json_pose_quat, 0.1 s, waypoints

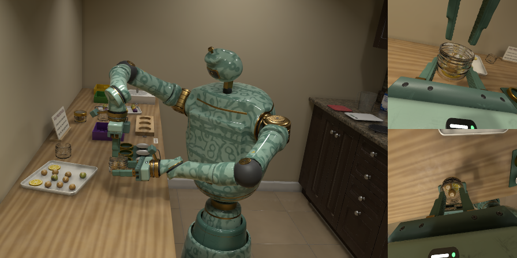R 549 -134 1061, 0 0 -100, -73 -69 0, 33. L 544 -125 995, 62 -78 -12, -78 -62 1, 63. Base. Camera 1347 852 1596, -74 -59 -32, -65 76 10
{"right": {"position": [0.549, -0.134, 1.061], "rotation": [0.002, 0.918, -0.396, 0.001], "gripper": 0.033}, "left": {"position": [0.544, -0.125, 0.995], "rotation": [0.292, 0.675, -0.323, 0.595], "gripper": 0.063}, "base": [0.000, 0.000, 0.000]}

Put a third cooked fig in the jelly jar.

{"right": {"position": [0.584, -0.192, 1.063], "rotation": [0.000, 0.921, -0.390, 0.001]}, "left": {"position": [0.544, -0.126, 0.995], "rotation": [0.292, 0.674, -0.323, 0.596], "gripper": 0.053}}
